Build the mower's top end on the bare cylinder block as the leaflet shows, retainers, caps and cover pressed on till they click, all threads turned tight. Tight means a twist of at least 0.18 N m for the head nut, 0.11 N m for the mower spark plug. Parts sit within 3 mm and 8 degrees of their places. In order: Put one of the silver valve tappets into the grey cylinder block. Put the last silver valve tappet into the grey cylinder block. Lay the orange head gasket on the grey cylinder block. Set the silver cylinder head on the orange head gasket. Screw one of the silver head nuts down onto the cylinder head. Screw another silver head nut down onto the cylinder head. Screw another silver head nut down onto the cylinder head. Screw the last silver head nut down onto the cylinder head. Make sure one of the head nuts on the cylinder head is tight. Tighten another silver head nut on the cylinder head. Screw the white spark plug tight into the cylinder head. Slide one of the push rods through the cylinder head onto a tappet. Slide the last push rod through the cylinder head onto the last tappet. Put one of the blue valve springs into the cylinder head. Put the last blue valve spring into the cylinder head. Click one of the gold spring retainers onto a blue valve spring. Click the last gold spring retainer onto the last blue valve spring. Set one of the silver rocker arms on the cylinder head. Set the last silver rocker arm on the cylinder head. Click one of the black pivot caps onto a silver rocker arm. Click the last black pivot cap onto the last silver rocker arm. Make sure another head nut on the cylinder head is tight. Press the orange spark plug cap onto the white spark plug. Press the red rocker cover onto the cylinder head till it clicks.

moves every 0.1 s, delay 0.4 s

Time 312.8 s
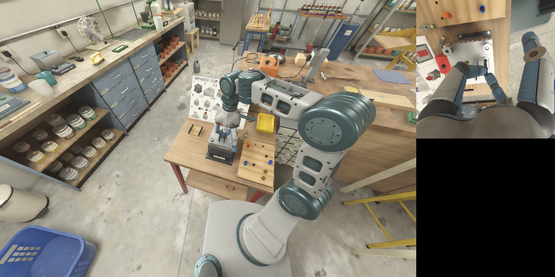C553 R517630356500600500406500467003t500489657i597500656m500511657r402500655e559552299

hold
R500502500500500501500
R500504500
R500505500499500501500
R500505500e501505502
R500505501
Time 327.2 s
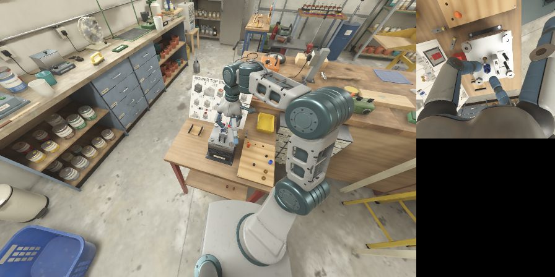C553 R522628369500600500402500479029t500476657i624500638m500524657r376500638e556554307

R552534481500507499500t500499500m500501500
R552535481500507499500
R551535481500507500500t500499500m500501500
R551537482500507500500m500501500
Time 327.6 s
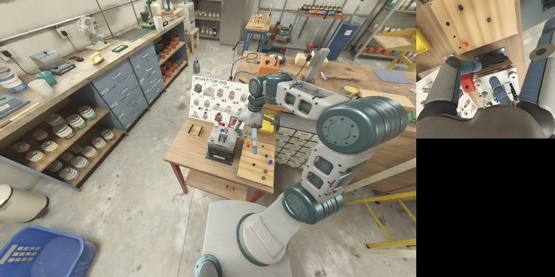C553 R546637360499600500401499489031t500475657i624500638m500525657r376500638e568551296

R549538482500507499500t500499500m500501500
R544536483500506499500m500501500
R538532486500504500500t500499500m500501500
R524527491500503500500m500501500
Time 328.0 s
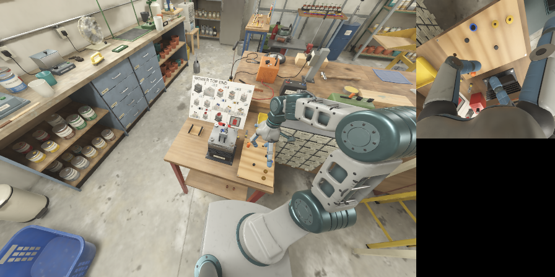C553 R568653352499600500400499499033t500474657i624500638m500526657r376500638e576551290

R510521496
R501512499
hold
R500500501
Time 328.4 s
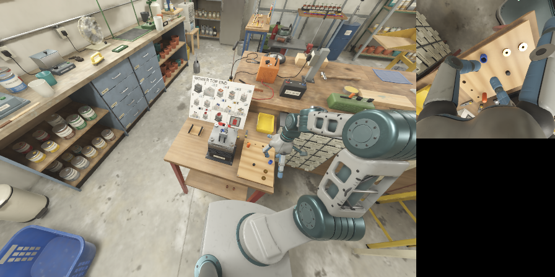C553 R586668345499600500400499506035t500473657i624500638m500527657r376500638e582553292

hold
R500501500m500499500
R500506500t500503499i499500501m500494498r501500501
R500512500t500503500i500500499m500497500r500500499
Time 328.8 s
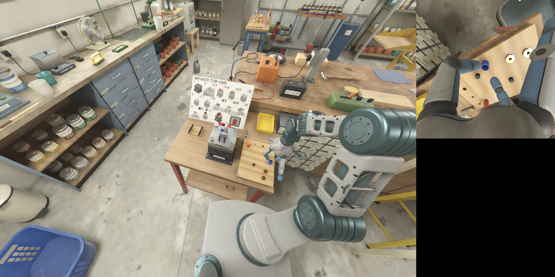C553 R587672345500600500400500507035t500473657i624500638m500527657r376500638e583555295

R500515501t500502499i499500500m500496498r501500500
R499515500t500501501i501500499m500500501r499500499
R499512500t500501499i500500501m500497499r500500501
R500508500t500504498i497500503m500493497r503500503
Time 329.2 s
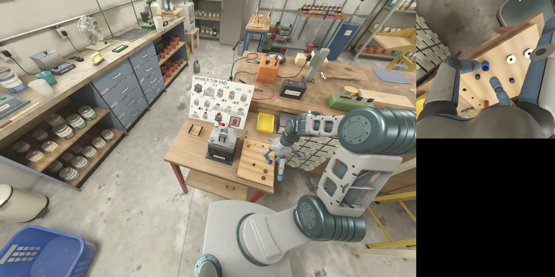C553 R587674345500600500400500507031t500474657i623500639m500525657r377500639e583556296

R500504500t500501500i500500501m500499500r500500501
R500501500t500503500i497500502m500496499r503500502
R500500500t500503499i493500505m500496498r507500505
Rt500499501i501500499m500501501r498500499
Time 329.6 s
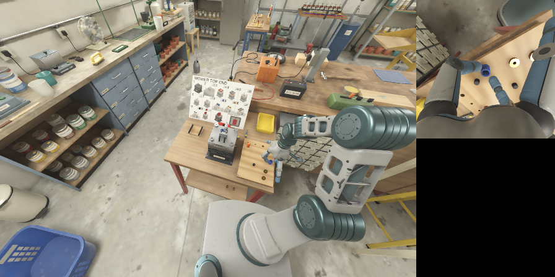C553 R587680345500600500400500507027t500476657i624500638m500522656r376500639e583558300

Rt500501500i500500501m500498500r500500501
Rt500502499i496500504m500496499r505500504
Rt500504498m500495498r507500505
Ri493500505m500495498r507500505
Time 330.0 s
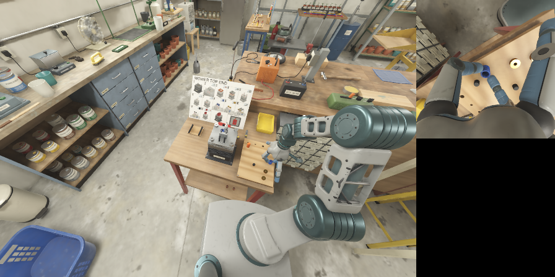C553 R587680345500600500400500507019t500480656i618500643m500518655r382500643e584558301

Ri494500504r507500505
Ri495500504r507500505
R499498500i493500505r507500505
R497490501500502500500i493500505r507500504
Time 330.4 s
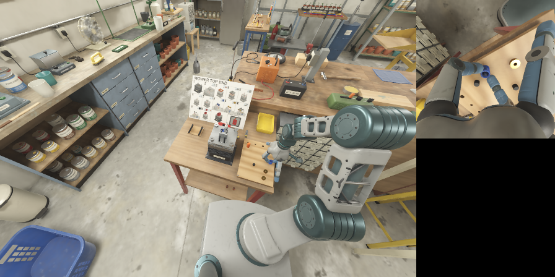C553 R587680345500600500400500507017t500480655i616500645m500517655r385500646e584558301

R491480503500504500500i497500502r506500504
R478470508500509500500i501500499r505500503
R465464513500514500500i503500498r504500502
R456460516500519500500i502500499r501500500
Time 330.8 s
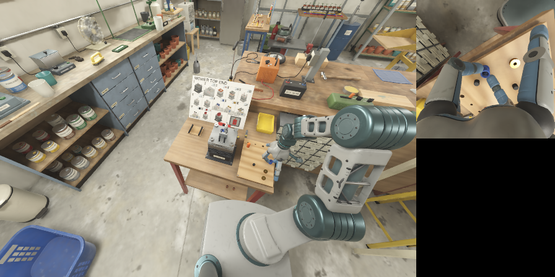C553 R587680345500600500400500508017t500480655i609500650m500516655r393500651e583558300

R453459518500522500500i498500501r501500500
R451458519499523500500i499500501r502500501
R450459519499524500500r503500501
R449459519500524500500i499500500r503500501
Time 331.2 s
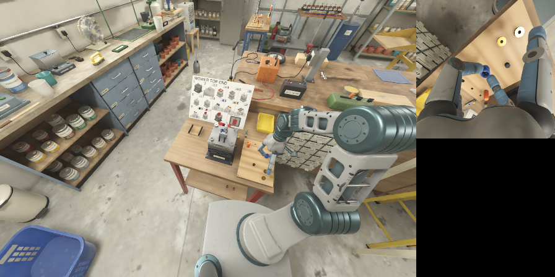C553 R576666349500600500403500524017t500480655i608500651m500516655r399500654e579554295

R449460519500524501500i501500499
R448461519500524501500r501500501e483502516
R448463520499522501500i497500502
R450469518499519500500i495500503
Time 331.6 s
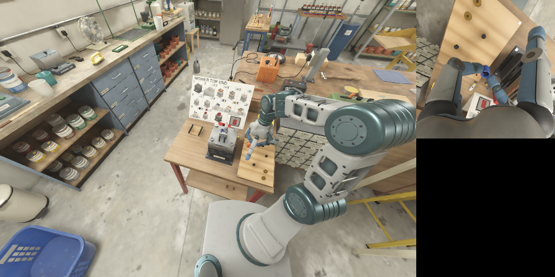C553 R555648357501600500417500556017t500480655i608500651m500516655r401500655e572551294

R454477518500516500500
R468493513500511500500i498500501
R484506507500505501500i499500500
R494508503500502501500t500502500i499500500r500500499
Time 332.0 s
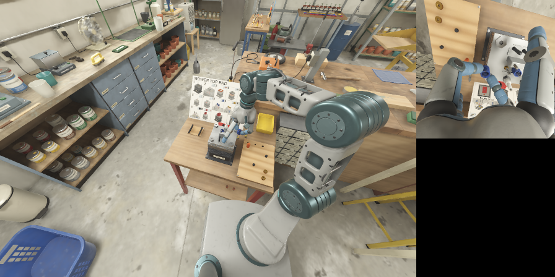C553 R533632365500600500440500580017t500480655i606500652m500516655r402500656e564551300

Ri498500501
Ri496500502
Rt500503499i496500502
hold
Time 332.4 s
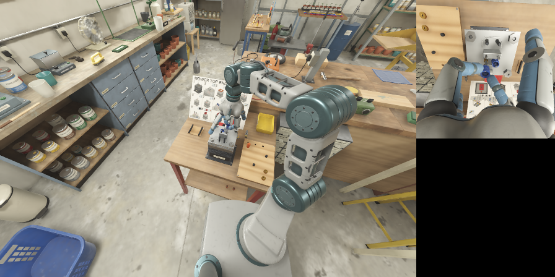C553 R521630369500600499452500588017t500480655i603500654m500516655r402500656e556553307

Ri498500501r500500501
R500501500t500503499
hold
Ri499500500
hold
